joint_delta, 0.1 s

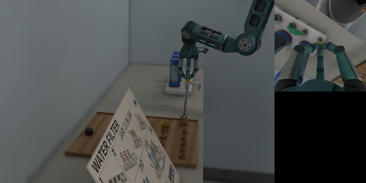R joints 8 6 99 -36 -87 -116, 426 -116 97, 0 1 -100, -24 97 1, 7, tips 0 -12 152, 10 6 152, -10 6 153. Torso joints 819. Base. Camera -17 1489 554, 38 -87 -31, -91 -41 1

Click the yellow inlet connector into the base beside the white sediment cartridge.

R500498492500508507493t500505497i495495497m505495497 B500500500
